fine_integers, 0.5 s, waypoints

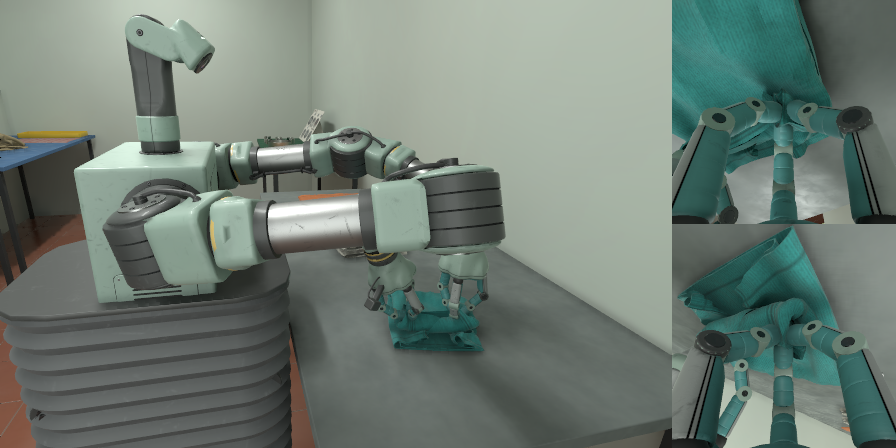R 469 -73 43, 44 7 -90, -27 96 -5, 3, tips 0 -11 143, 9 5 143, -8 4 143. L 569 -91 41, 0 0 -100, 98 -21 0, 4, tips 0 11 144, 8 -5 142, -8 -5 143. Base. Camera 152 -730 473, 23 92 -32, 97 -23 2
46866,-7316,4264,-3855,26543,157,332,0,-1075,14333,867,462,14311,-756,364,14291,56925,-9061,4136,-24427,-19717,15,429,0,1110,14383,810,-504,14241,-824,-530,14253,0,0,0

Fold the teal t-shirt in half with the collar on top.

47021,-6942,6328,-3816,26570,338,1187,0,624,13319,-1493,-841,12499,1524,-915,12482,57071,-8703,6270,-24389,-19691,-110,999,0,-763,13247,-1328,799,12575,1349,764,12609,1,20,6
